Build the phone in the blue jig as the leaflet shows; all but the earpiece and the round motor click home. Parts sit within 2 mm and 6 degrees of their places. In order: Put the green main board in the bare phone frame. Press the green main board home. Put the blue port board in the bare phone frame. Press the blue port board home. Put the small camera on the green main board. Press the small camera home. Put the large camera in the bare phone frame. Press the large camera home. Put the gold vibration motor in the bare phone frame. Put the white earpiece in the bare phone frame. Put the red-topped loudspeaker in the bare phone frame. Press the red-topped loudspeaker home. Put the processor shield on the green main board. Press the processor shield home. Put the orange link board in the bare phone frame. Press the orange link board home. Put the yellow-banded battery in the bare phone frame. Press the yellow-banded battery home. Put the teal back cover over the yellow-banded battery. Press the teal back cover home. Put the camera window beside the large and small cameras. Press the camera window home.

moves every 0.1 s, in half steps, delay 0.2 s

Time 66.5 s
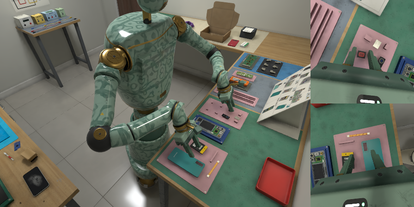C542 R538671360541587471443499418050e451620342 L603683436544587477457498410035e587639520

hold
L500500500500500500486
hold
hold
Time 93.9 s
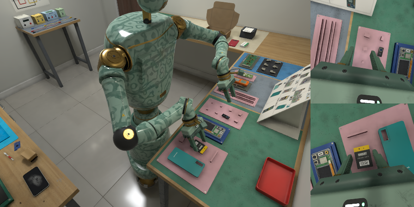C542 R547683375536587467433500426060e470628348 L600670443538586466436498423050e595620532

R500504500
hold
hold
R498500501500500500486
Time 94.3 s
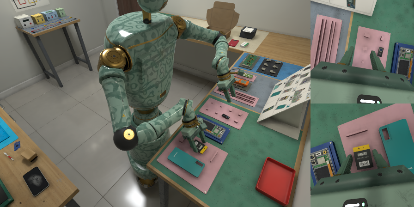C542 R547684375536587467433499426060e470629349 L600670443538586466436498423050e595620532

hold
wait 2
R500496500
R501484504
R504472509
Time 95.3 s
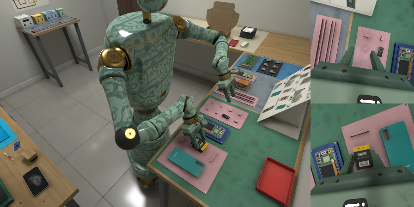C542 R548680377536587467433500426049e473628349 L600670443538586466436498423050e595620532

R540496581500496500500
R539504579500494500500
R535510570
R527514560500496500500
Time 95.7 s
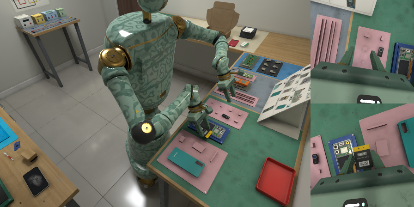C542 R556677393537587468436500423049e487629356 L600670443538586466436498423050e595620532

R522514545500494500500
R514512531
R506506517
hold
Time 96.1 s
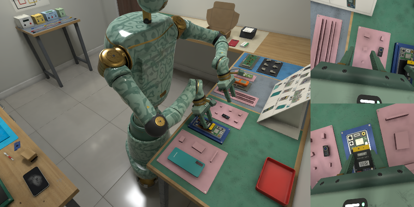C542 R563679406538587469439499421049e497632365 L600670443538586466436498423050e595620532

hold
hold
R500506500499498498500
R500514500
R500514500
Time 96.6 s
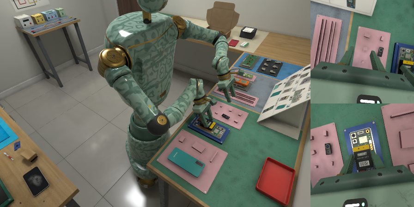C542 R564680408538587470439499421049e498633367 L600670443538586466436498423050e595620532

R500510500
R500506500
R498504501500500500506
hold
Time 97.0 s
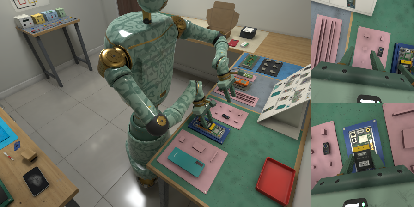C542 R564683408539587470440499420049e497634367 L600670443538586466436498423050e595620532

hold
R498494501
R498488501
R501488497
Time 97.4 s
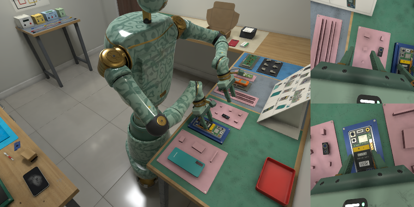C542 R564683408539587470440499420055e497634367 L600670443538586466436498423050e595620532

hold
hold
R500498500500500500460
R500498500500500500460
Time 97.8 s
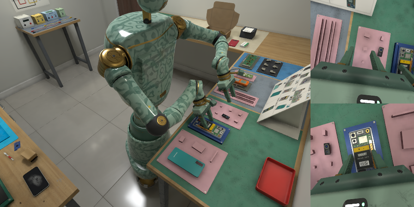C542 R564682408539587470440499420055e497633367 L600670443538586466436498423050e595620532

R498498501500500500460
R498500501500500500485
hold
R500504500
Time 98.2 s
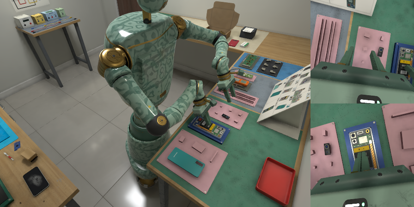C542 R564682408539587470440499420000e497633367 L600670443538586466436498423050e595620532

R500510500
R501516502
R498518501
R498524501
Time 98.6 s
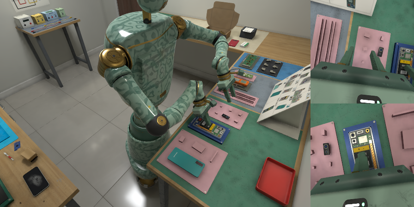C542 R564683408539587470440499420000e497634367 L600670443538586466436498423050e595620532

R498526501
R498528501
hold
hold
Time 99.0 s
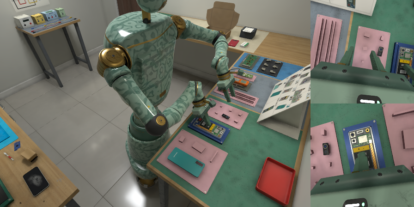C542 R564683408540586469440500420000e497634367 L600670443538586466436498423050e594620532

R498510501
R497492497503500503540
R487474482503500503540
R472460459501500502540
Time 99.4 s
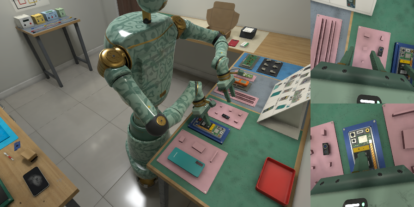C542 R564683408540587469440499420000e497634367 L600670443537586466436498423050e594620532

R458466439500500500540
R449482423500500500529
R444492414
R441496413
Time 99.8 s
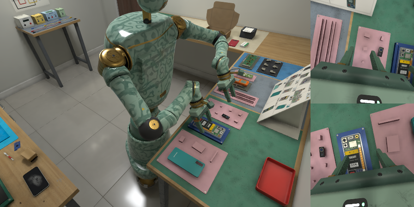C542 R557677397539587470440500420084e491630359 L600670443538586466436498423050e595620532

R442500415501500502500
R443504413
R444508414
R443510417
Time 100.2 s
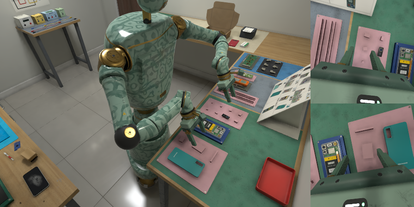C542 R545676379539587471440500420084e472626347 L600670443538586466436498423050e595620532

R451512427
R459512437
R469512452
R477510468500498500500
